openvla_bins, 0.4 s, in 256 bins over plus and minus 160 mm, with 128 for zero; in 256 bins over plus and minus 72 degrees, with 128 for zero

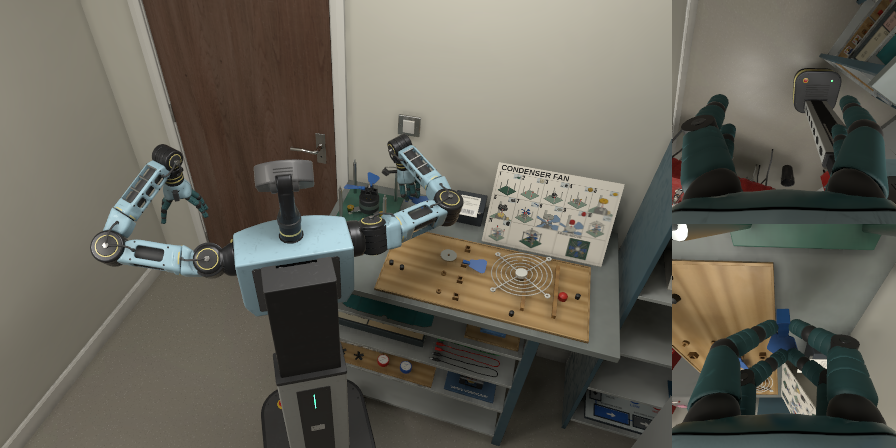R 284 -106 1987, 28 74 60, 31 -67 68, 10, tips 18 -13 130, 19 13 130, -19 10 130, -19 -2 128. L -488 -34 1729, 3 73 68, 98 -15 11, 112, tips 19 66 131, 19 -66 131, -19 -66 131, -19 66 131. Base. Camera 1457, -4 -73 -69

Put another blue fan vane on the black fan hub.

63 96 158 130 125 131 0 128 128 128 128 128 128 128 128 128 128 128 128 127 128 128 128 128 128 255 128 128 128 128 128 128 128 128 128 128 128 128 128 128 128
